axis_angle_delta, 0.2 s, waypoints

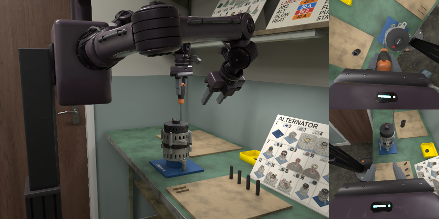R 428 -275 366, 1 71 -71, 100 -1 0, 50. L 514 113 352, 0 0 -100, -92 -39 0, 32. Base. Camera -93 -1051 494, 40 90 -17, 91 -41 0

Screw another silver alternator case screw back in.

right position: -0.1 -0.1 0.0; rotation: -0.98 0.20 0.01 0.2
left position: 0.0 -0.1 0.0; rotation: 0.00 0.00 1.00 27.2; gripper: 2.3
base: 0.0 0.1 0.0
